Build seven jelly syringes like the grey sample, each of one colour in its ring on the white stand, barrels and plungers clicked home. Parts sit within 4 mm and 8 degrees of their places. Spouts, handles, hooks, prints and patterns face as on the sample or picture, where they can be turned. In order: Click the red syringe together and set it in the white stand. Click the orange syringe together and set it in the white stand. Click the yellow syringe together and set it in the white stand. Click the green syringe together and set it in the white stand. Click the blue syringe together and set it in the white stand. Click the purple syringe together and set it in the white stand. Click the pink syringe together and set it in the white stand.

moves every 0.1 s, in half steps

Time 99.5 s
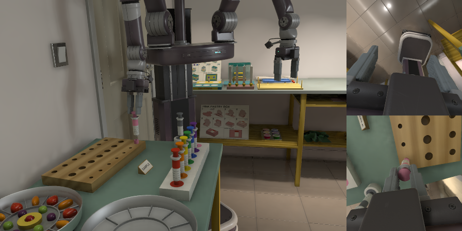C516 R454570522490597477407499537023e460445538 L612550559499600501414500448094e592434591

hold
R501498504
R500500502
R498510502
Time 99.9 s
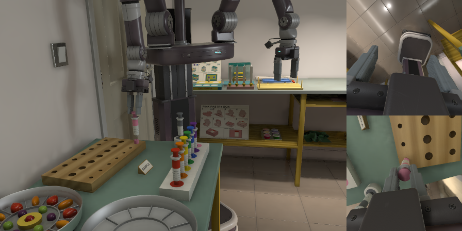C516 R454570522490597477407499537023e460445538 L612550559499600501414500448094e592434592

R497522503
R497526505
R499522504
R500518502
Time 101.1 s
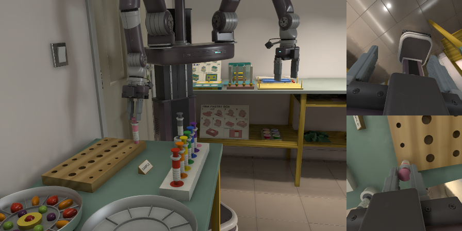C516 R454576522490597477407499537023e458452535 L612550560499600501414500448094e592434591

R500462502
R502442502
R520450498500492500500
R541468491500482500500
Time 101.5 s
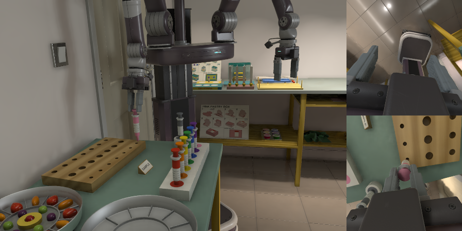C516 R456567522491597477406500534023e461443539 L612550559499600501414500448094e591434592

R564480482500472500500
R579488477500466498500
R585492477500464498500
R587492479500464498500
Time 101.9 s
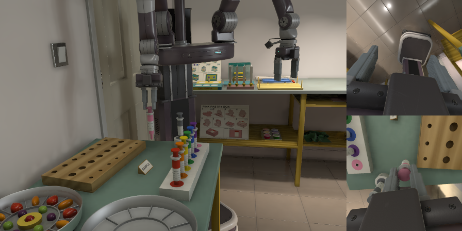C516 R472565517496597476401499511023e473440538 L612550559499600501414500448094e592434591

R588494483500464498500
R591496484498464498500
R589498487498466498500
R590500489500466498500
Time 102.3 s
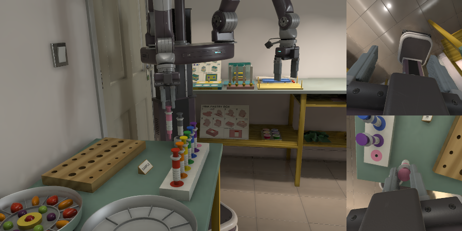C516 R491564514502597475401499487023e486440537 L612550559499600501414500448094e591434592

R589502487502468498500
R587502485500470498500
R581504486500472498500
R569506489500476498500
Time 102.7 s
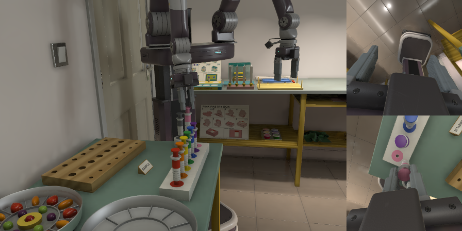C516 R508565511508597477406500467023e497441537 L612550559499600501414500448094e591434592

R551506491500484498500
R531504493500490498500
R514502497
R504500501
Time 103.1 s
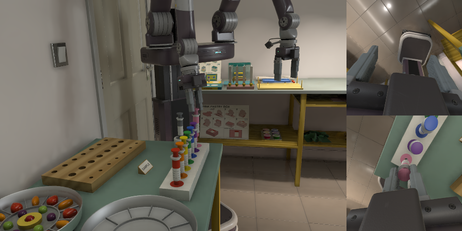C516 R514566510510597478408501461023e501443537 L612550559499600501414500448094e591434592

R500498502
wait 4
R498498500
hold
hold
hold
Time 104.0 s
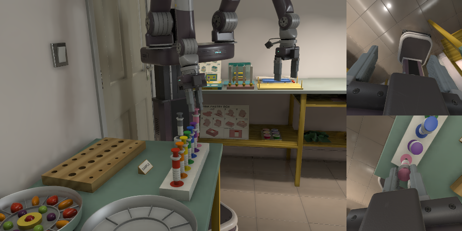C516 R514566509510597478408501461023e501443537 L612550559499600501414500448094e591434592

R498512500
R498524500
R498536500
R498538502
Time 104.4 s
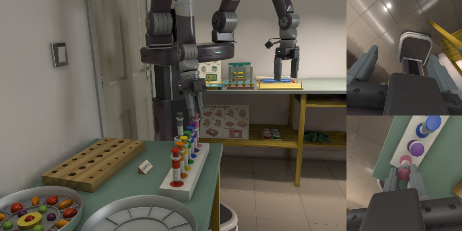C516 R514572509510597478408501461023e502447534 L612550559499600501414500448094e591434592

R498532502
R498520502
R498510502
hold
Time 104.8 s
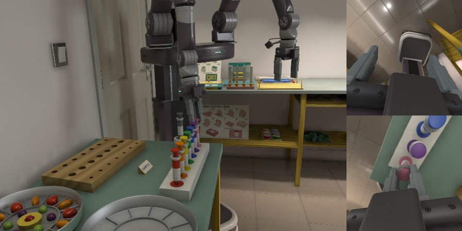C516 R514576509510597477408500461023e503452532 L612550559499600501414500448094e591434592

hold
hold
R498500502500500500512
hold
hold
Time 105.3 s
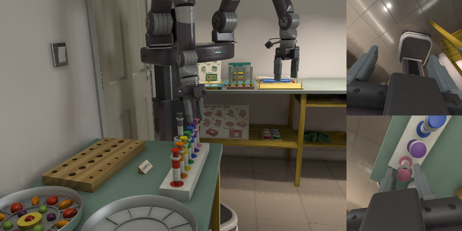C516 R514576509510597477408500461035e503452532 L612550559499600501414500448094e591434592

hold
R500488502
R500472502
R499450504500500502540
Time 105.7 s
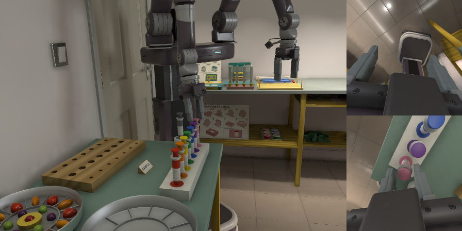C516 R514574509510597477408500461035e503450533 L612550559499600501414500448094e591434592

R496428509500500502540
R491420523500500500540
R484424538500500500525
R481442545
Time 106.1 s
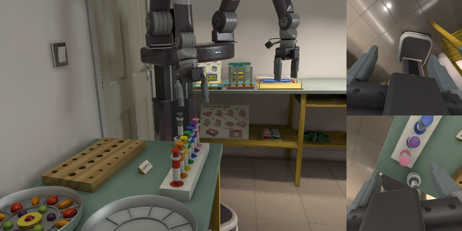C516 R512559514510597477408500461094e499436542 L612550559499600501414500448094e591434592

R484462540
R488480527
hold
R497498505
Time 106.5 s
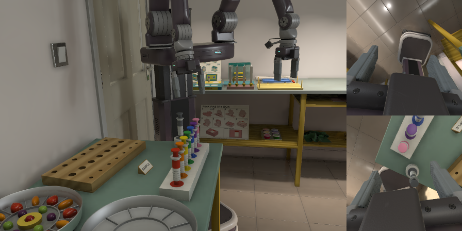C516 R510554519510597477408500461094e497431547 L612550559499600501414500448094e592434592

hold
hold
hold
hold
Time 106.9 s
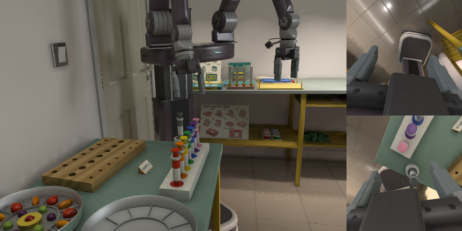C516 R510554519509597477408500461094e497431548 L612550559499600501414500448094e591434592

hold
hold
hold
hold
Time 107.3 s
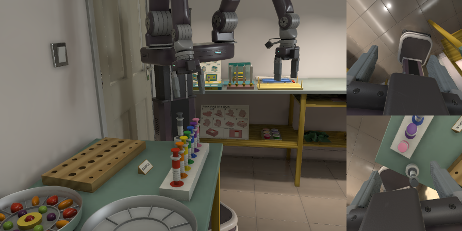C516 R510554519509597478408500461094e497431547 L612550559499600501414500448094e591434592

done
